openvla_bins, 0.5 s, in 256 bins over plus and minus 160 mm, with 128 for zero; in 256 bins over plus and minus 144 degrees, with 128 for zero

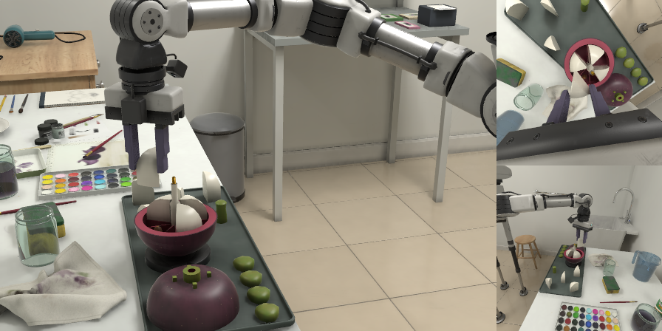R -156 -5 1072, 1 93 37, 95 11 -29, 37. Camera 568, -1 -93 -37

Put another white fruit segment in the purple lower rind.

131 151 123 128 148 136 75
